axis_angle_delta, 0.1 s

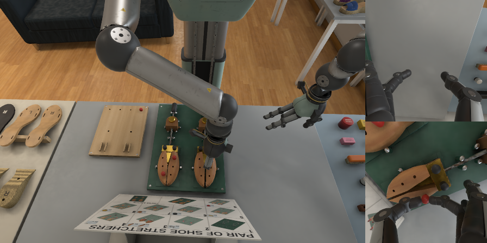R 476 33 47, 1 0 -100, -92 39 0, 12, tips 0 -17 129, 23 82 143, 0 12 130, -23 83 143. L 373 325 137, 0 0 -100, -2 100 0, 62, tips 0 41 145, 23 -102 129, 0 -39 146, -23 -102 129. Base. Camera 814 -42 775, -57 -5 -82, -5 100 -2

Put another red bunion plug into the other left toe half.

right position: 0.0 0.0 -0.5; gripper: 0.0; thumb: 0.0 0.3 -0.2; index: 0.0 0.0 0.0; middle: 0.0 -0.5 -0.2; ring: 0.0 0.0 0.0
left position: 0.0 0.0 0.0; rotation: 0.98 -0.20 -0.04 0.1; gripper: 6.3; thumb: 0.0 0.0 0.0; index: 0.0 0.0 0.0; middle: 0.0 0.0 0.0; ring: 0.0 0.0 0.0
base: 0.0 0.0 0.0
